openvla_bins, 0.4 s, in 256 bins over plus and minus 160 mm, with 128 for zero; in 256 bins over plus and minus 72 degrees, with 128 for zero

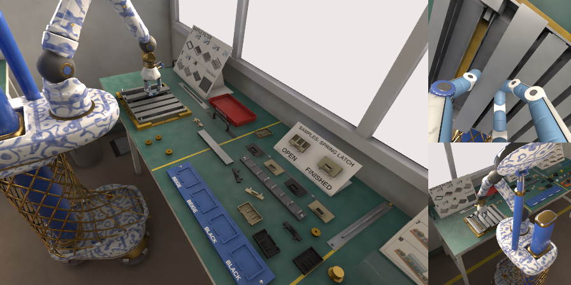R -318 -255 1225, -10 72 69, 55 62 -57, 22, tips 0 -39 151, 7 5 147, -8 5 147. Base. Camera 677, 6 -75 -66

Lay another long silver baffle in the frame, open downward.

128 130 129 127 132 124 14 128 128 128 128 128 128 128 128 128 128 128 128
